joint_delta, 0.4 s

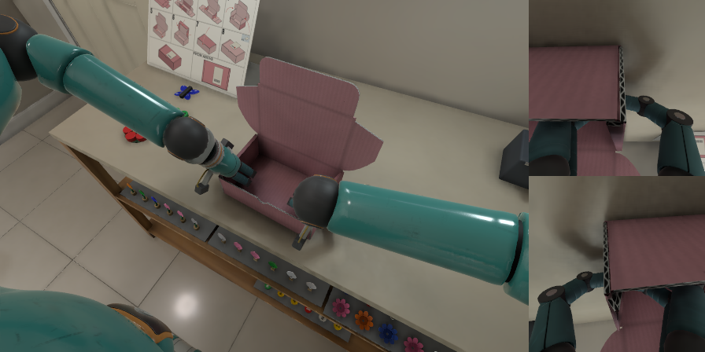R joints 110 60 -92 124 55 -71 11, 504 -103 779, 43 5 -90, 4 100 8, 18, tips 0 -16 127, 12 20 129, -12 18 131. L joints 114 61 -98 122 56 -65 0, 517 114 778, 44 -6 -90, 14 99 1, 4, tips 0 13 129, 12 -9 130, -12 -7 130. Torso joints 374. Base. Camera 206 -155 1320, 49 31 -81, 48 -87 -4

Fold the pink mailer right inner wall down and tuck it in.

R505487491489505474498483t500510496i500490497m500485493 L500500500499500499499496t500485487i500506497m500513494 B500500500
